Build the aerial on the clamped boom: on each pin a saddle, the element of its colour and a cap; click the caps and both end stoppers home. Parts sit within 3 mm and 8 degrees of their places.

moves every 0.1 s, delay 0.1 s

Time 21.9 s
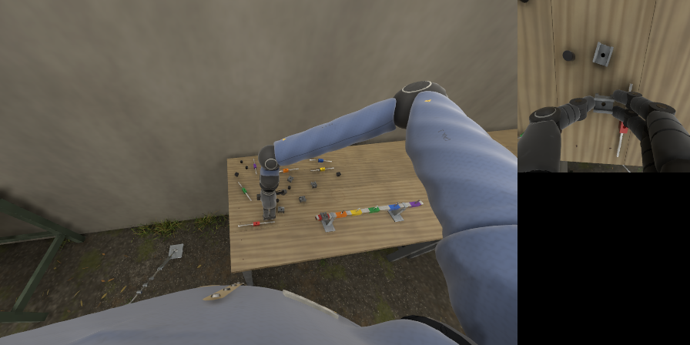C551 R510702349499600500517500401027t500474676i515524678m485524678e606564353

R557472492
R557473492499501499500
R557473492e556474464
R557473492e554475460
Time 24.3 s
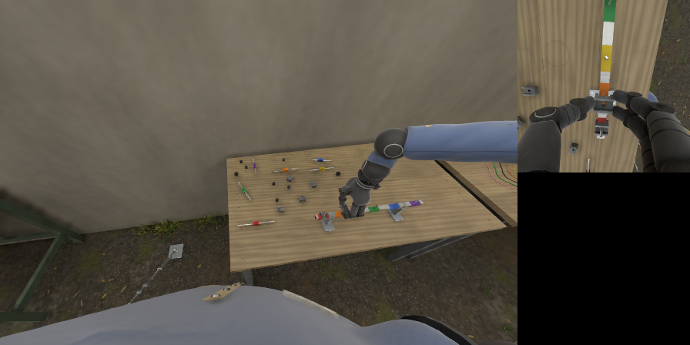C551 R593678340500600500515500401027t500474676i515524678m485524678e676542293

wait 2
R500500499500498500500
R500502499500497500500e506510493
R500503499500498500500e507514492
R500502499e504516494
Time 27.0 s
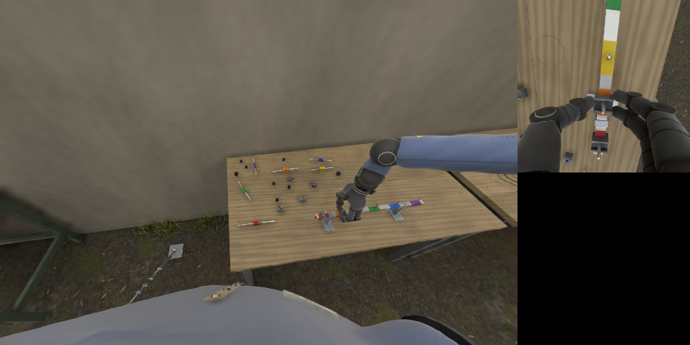C551 R593688340500600500518500402029t500473677i515525678m485524678e677551293

Rt500497500i500503500m500503500
hold
R498499499m500502500
Ri500501500
R499496499t500497500i500503500m500503500
R499485499m500503500
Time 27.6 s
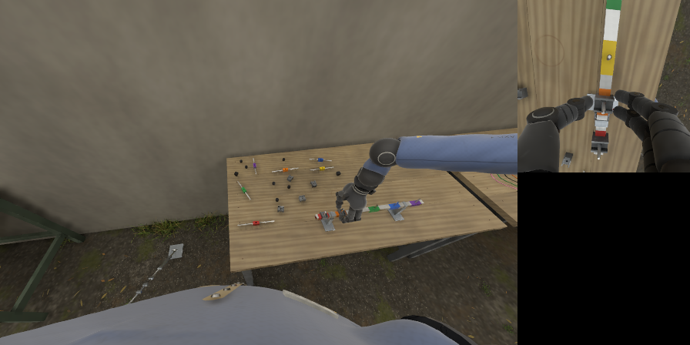C551 R593688340500600500518500402035t500470677i515528678m485528678e676551293

R495473500500498500500e502484496
R485460502500493500500e496476504
R472458505500486500500
R459476508500479499500
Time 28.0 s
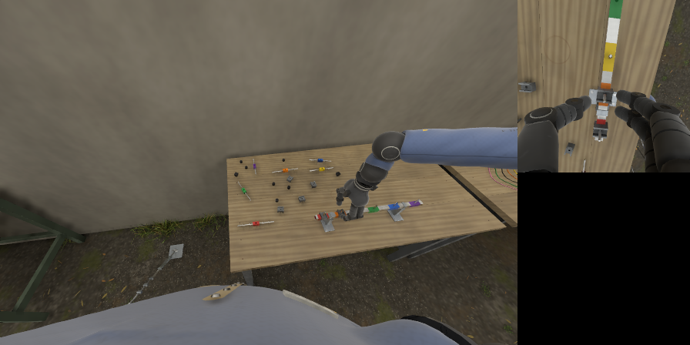C551 R591679340500600500522500403041t500467677i515531678m485531678e676546293

R450494511499473499500
R447509512499471500500e464502549
R449515511500471500500e463505546
R450517509500471500500e463510543
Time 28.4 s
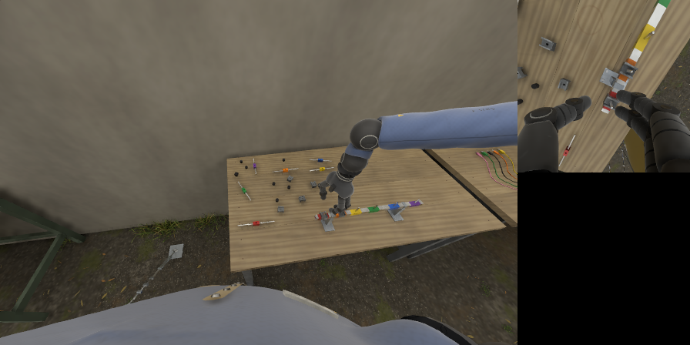C551 R572674345500600500555500417041t500467677i515531678m485531678e663542311

R450517509500471500500e462511541
R450518510500471501500e460512538
R450517510501471501500
R450517510501472500500
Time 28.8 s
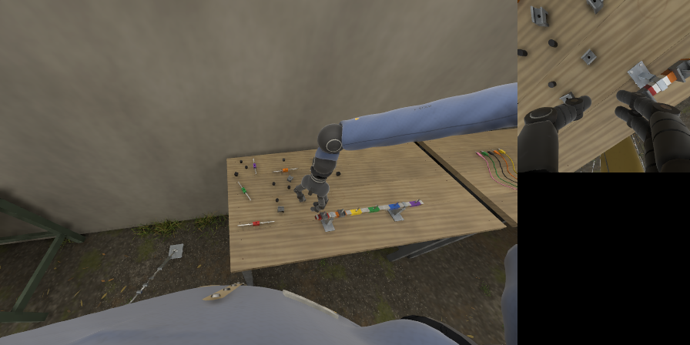C551 R551682349500600499585499448041t500467677i515531678m485531678e645546330

R451519509501473500500
R456520509500477500500
R465521507500483501500e468516519
R479519504501492501500
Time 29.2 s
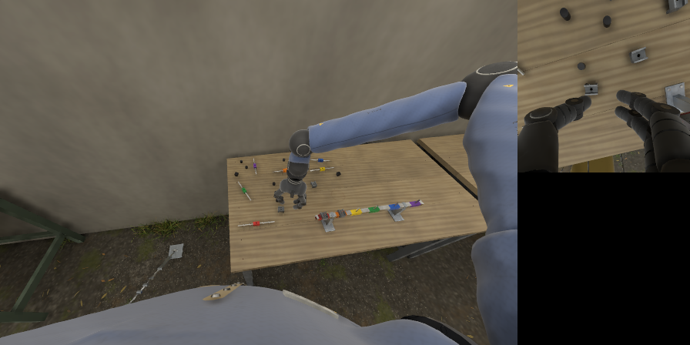C551 R532691353501600499599499484041t500467677i515531678m485531678e625552344

R491517501
R497512499
R499508499500500500500
R499505499
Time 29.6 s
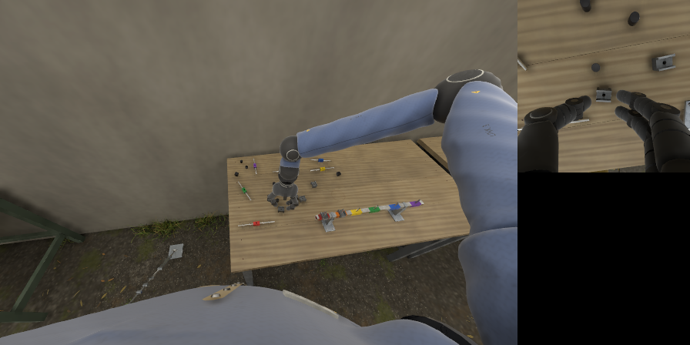C551 R526698354500600500600500491041t500467677i515531678m485531678e620557347

R499503499
R499501499
R499500500
hold
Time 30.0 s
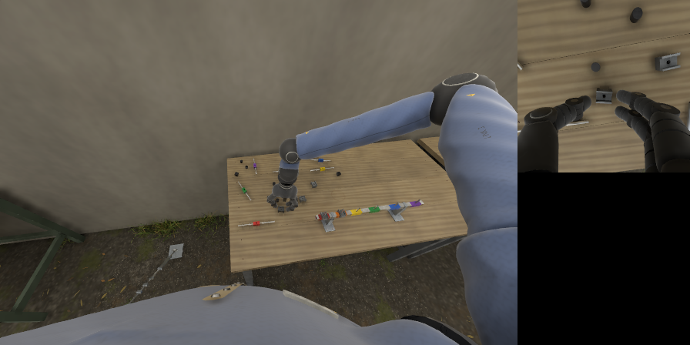C551 R526700354500600500600500491041t500467677i515531678m485531678e619559348

hold
R500503499
R500507499
R500513499501499500500
R500516499t500505500i500496500m500495500
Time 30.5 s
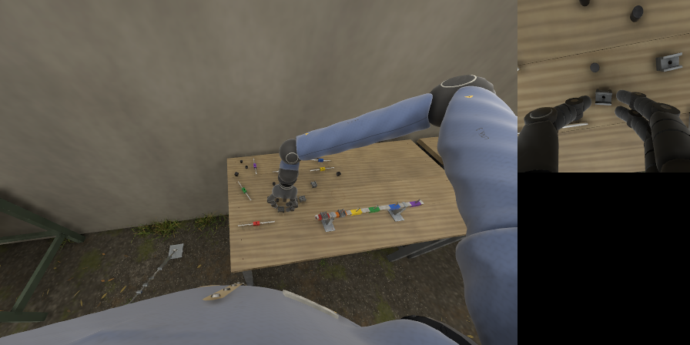C551 R526702354500600500600500491041t500467677i515531678m485531678e619560348

R499515498i500495500m500494500
R498509499t500505500i500495500
R499503500t500505500i500495500m500494500
Rt500505500i500495500m500494500
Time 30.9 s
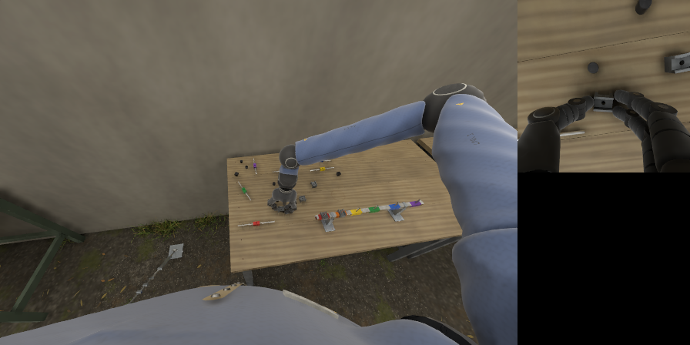C551 R526708354500600500600500492031t500472677i515526678m485526678e618565348

R499499499t500501500i500499500m500499500
Rt500504498i500498499m500498498
Rt500507497i500496498m500495498
Rt500509497i500494498m500494498
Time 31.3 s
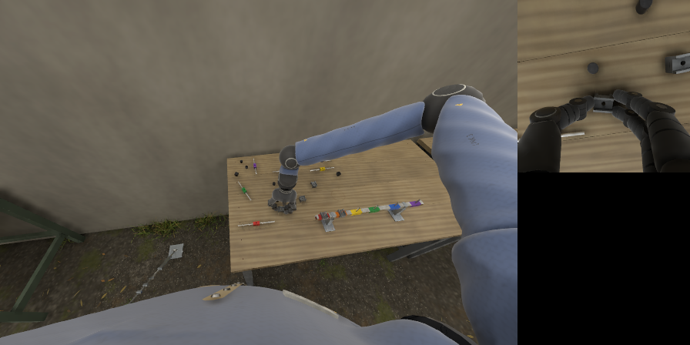C551 R527708354500600501600500492028t500474677i515525678m485525678e619565348

R499497499
R499489499m500494498
R500476499500502500500t500507498e505483498
R504459499500508500500e512472495
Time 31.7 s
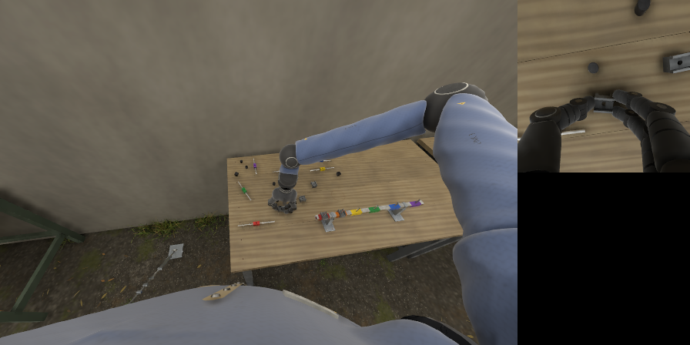C551 R527706354500600501600500492027t500475676i515525678m485524678e619564347

R510446497500514500500
R526447494499521500500
R541455493499526500500e546470470
R554470491499528500500
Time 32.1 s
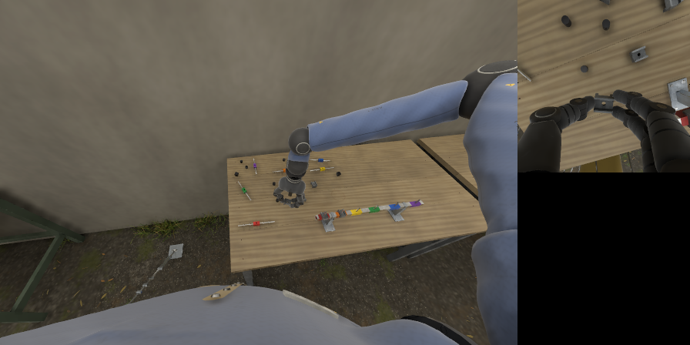C551 R535686353500600500595500469027t500475676i515525678m485524678e628551343

R559482490499528500500
R563490490499528500500e557497451
R563492490500528499500e554496449
R563493490500528499500e551497446
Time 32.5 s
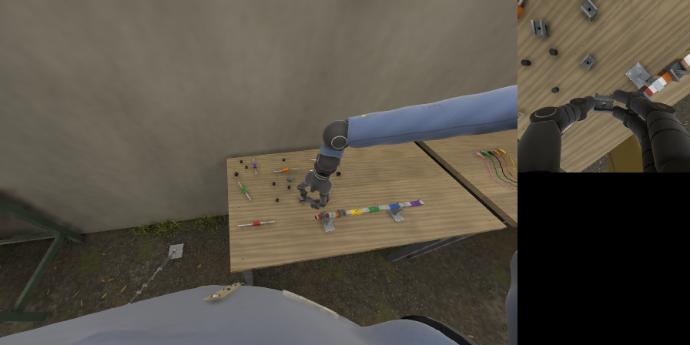C551 R560678349499600500575501433027t500474676i515525678m485524678e650545325

R562493490500528499500e549499443
R562493489500528500500e545501440
R561492490500527500500
R558493490499525499500
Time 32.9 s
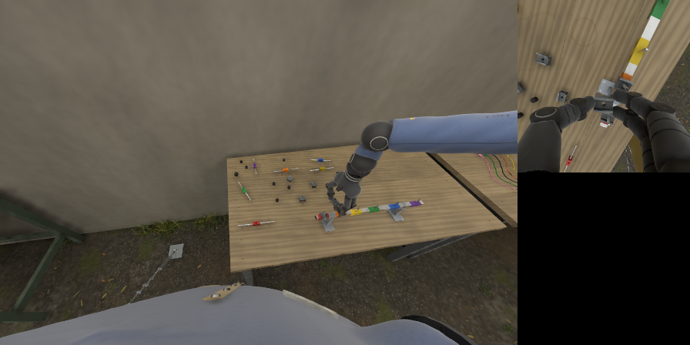C551 R587676346499600501541501409027t500475676i515525678m485524678e671544301

R553494491499521499500
R542496494500513499500e519501461
R530498495500507499500
R517503497
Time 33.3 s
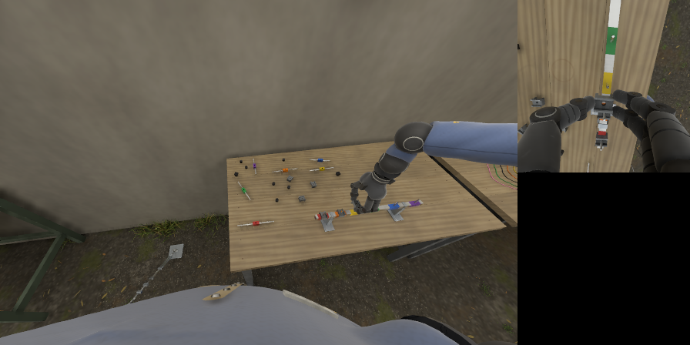C551 R607675343499600500517500401027t500475676i515525678m485524678e682546280

R508507498
R502507499
R500505499
R499503499
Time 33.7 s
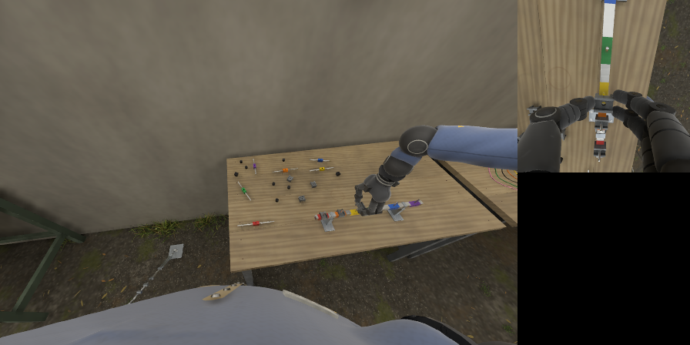C551 R611678342500600500515500401027t500475676i515525678m485524678e684547276

R498502499
hold
hold
R499499499
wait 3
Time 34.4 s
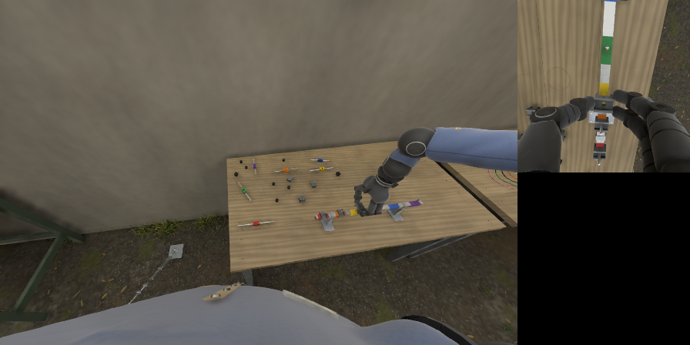C551 R611679342500600500515500401027t500475676i515525678m485524678e684548277

R499499499
R499501500500499500500
R499502500500498500500
R499502499
R499501499
